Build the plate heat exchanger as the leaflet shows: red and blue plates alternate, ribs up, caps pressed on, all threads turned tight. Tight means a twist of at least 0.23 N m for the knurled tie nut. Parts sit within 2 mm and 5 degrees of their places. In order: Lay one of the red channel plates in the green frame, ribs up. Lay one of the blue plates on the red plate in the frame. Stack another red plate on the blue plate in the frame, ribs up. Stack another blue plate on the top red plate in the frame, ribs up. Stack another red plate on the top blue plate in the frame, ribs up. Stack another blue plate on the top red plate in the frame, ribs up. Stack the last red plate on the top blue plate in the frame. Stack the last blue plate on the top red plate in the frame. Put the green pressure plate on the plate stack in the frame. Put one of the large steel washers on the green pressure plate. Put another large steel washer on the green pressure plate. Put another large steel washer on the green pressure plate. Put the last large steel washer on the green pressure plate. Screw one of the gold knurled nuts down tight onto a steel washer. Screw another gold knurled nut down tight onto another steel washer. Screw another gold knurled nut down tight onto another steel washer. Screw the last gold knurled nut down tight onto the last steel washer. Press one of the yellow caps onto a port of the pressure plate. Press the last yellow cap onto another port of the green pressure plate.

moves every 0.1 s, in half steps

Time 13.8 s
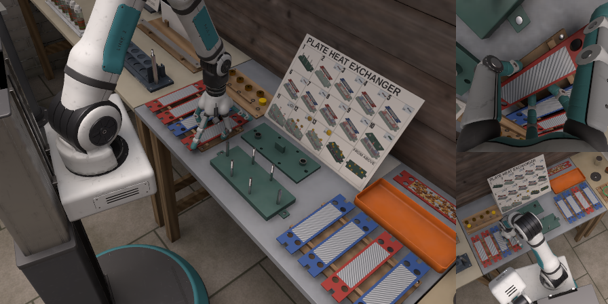C546 R495718486500600500438500579061t500461647i611464631m522531647r478531647l389464631e462568445

Rm499500500r501499500
Rt500504499i501500499m498498499r501498499l499500499
Rt500506499i498501502m499498499r501498499l502501502
Ri497501503l503501503
Ri497501503m499497499r502497499l503501503
Ri497501502l503501502
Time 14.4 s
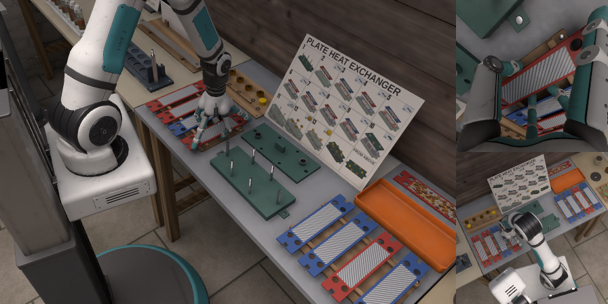C546 R495718486500600500438500579059t500461647i609465633m521530646r478530646l391465633e462568445

Ri497501502l503501502
hold
hold
R498482498
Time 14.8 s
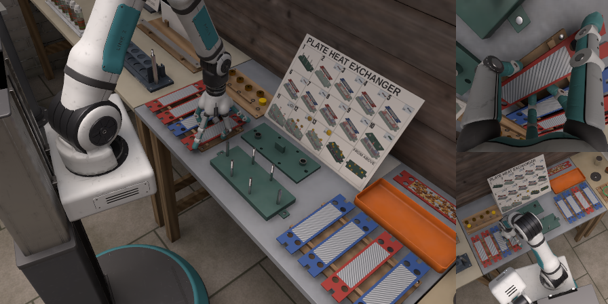C546 R495718486500600500438500579059t500461647i604466637m521530646r479530646l396466637e462568445

R498464498
R501444494500504500500
R504432488500508500500
R509434481500514500500
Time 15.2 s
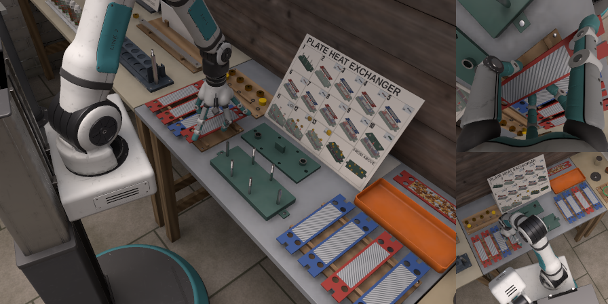C546 R496707485500600500441500581059t500461647i602467638m521530646r479530646l398467638e456563438

R513446474500520500500
R515460472500524500500m498498499
R517470470500528500500
R518480465500530500500
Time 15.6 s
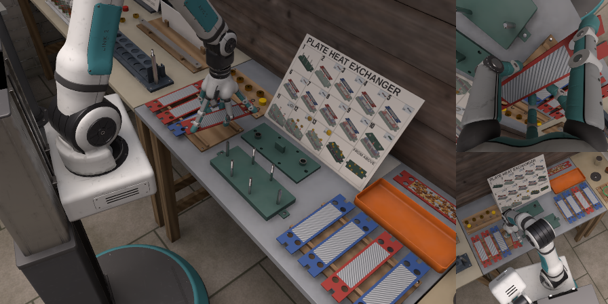C546 R499698479500600500456500590059t500461647i602467638m521530646r479530646l398467638e452559430

R521486461500534500500
R521490459498536500500
R521492459498534500500
R521496459500534500500
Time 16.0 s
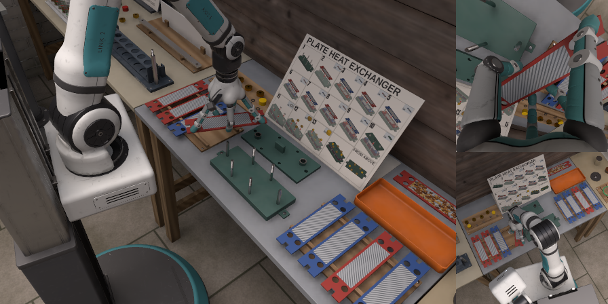C546 R504696471500600500481500598059t500461647i602467638m520530646r479530646l398467638e452558426

R521498459500536500500
R521498459500536500500
R521498461500534500500
R521498461500534500500
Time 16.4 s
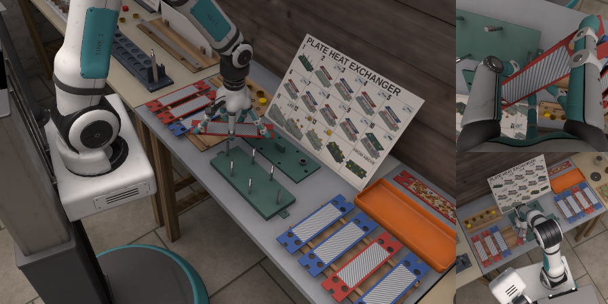C546 R509696462500600500509500600059t500461647i602467638m520530646r479530646l398467638e453557423

R523498459500534500500
R523498459498534500500
R521498459498536500500
R521498459500536498500
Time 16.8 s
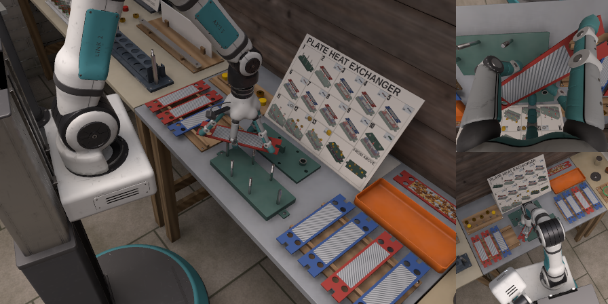C546 R514696454499600500535501594059t500461647i602467638m520530646r479530646l398467638e455557420

R521498459500534498500
R521498459500534500500
R521498459500536500500
R521498459500536500500
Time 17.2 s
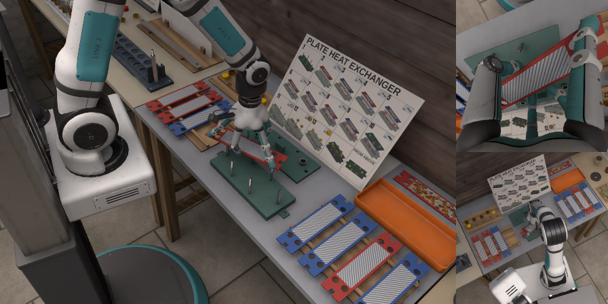C546 R519696445500600500559500581059t500461647i602467638m520530646r479530646l398467638e456557418

R521498461498534500500
R518498465498530500500
R513500470500524500500t500505498m500498500r500497499
R509504481500516500500
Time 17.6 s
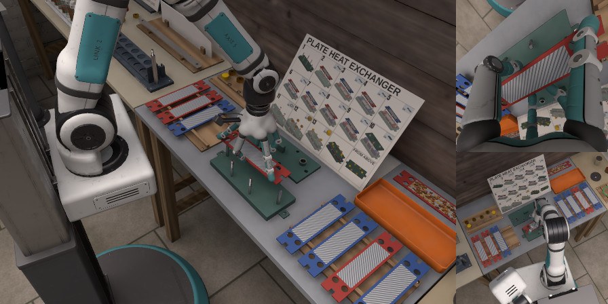C546 R523696438499600500576500565059t500461647i602467638m520530646r479530646l398467638e458558416

R506506489500510498500
hold
R498500498
hold
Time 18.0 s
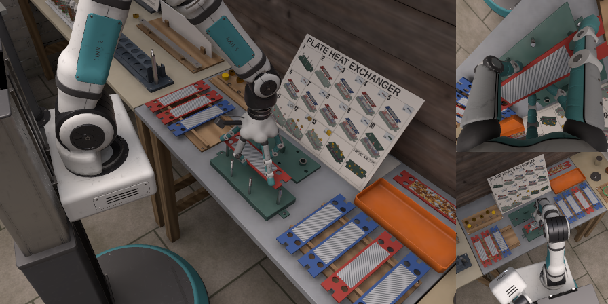C546 R524697437500600500579500562059t500462646i602467638m521531646r478530646l398467638e459558416

hold
R497502495497500504500
R495508491495500505500
R497518493495500505500
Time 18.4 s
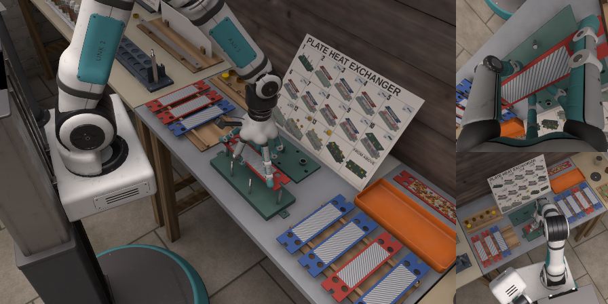C546 R523699436498600498579503562059t500462646i602467638m521531646r478530646l398467638e461559416

R499526496
R498530498
R498532498
R498538498
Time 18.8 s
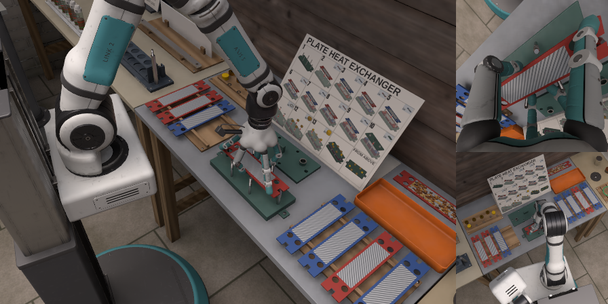C546 R523705435497600497579505562059t500462646i602467638m521531646r478531646l398467638e467561418

R498544498
R498542498
R498536498t500503499i502499499r501498499l498499499
R498520498t500501500m500499500r500499500l499500499
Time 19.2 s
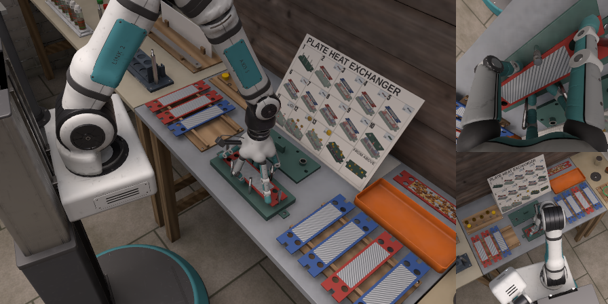C546 R523715435497600497579505562059t500461646i603467638m521530646r479531646l397467638e474566420

Rt500499500i501500500m500501500r499500500l499500500
Rm501501500r499501500
Rt500499500m501502500r499501500l503501502
Rt500499500r499502500l501500501
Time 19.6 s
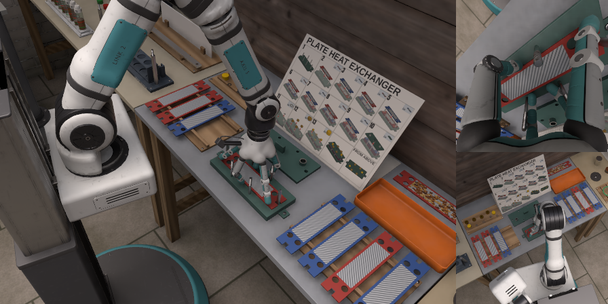C546 R523715435497600497579504562061t500460647i602467639m521531646r478531646l400468640e474566420

Rt500498500m502503500r498503500
Rm502503500
Rm502503500r498502500
hold
hold
Rr500499500
Rm500500501
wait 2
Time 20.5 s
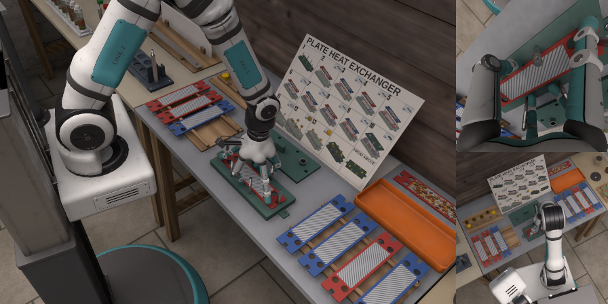C546 R523715435497600497579504562066t500459647i601467639m523534647r476533646l399467639e474566420

R498482498
R498460498500502500500
R503434496500504500500m500499500
R508418491500510500500
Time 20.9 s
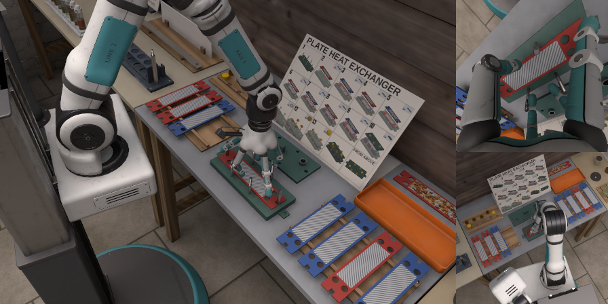C546 R524705435497600497580504560066t500459647i601467639m523534647r477534646l399467639e468562418

R517420481502520500500
R527434470502530500500r498499500
R534456465500536500500i504498497m500501500l496499497
R534474465500538500500i506498495m501501499r499501500l494498495
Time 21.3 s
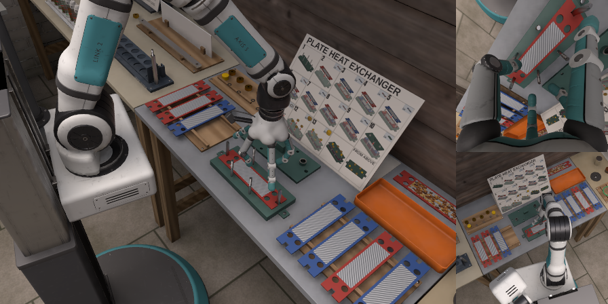C546 R530692429497600499592504540066t500459647i602467638m523534647r476533646l398467638e461558414

R534486465500538500500i505498496l495498496
R534492467500538498500i504499496m501500500l496499496
R532496467498536498500i504499497l496499497
R532498467498536498500i504499497l496499497
